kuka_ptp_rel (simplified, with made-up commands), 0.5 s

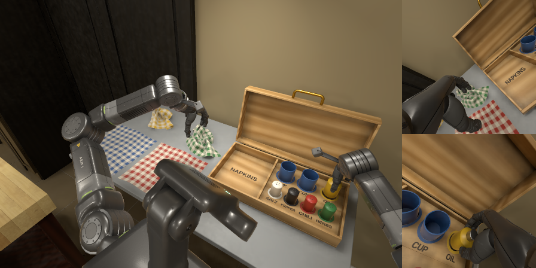R joints 106 35 -84 78 -112 73 -136, 674 -183 90, 1 -1 -100, 100 3 1, 38, tips 15 17 124, 24 71 125, 6 70 125, -10 43 56, -22 42 51. L joints 136 64 -94 107 88 -85 44, 500 301 214, 0 0 -100, -100 0 0, 72, tips 15 -3 124, 24 -90 125, 7 -90 125, -10 -41 66, -22 -40 59. Torso joints 176. Base. Camera -24 -144 724, 61 49 -62, 62 -78 -1

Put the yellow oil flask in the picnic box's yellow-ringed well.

R: PTP_REL {A1 -0.67, A2 0.14, A3 -0.48, A4 0.73, A5 -1.12, A6 -0.61, A7 0.72}
R: GRIP(23.2)
L: GRIP(71.6)
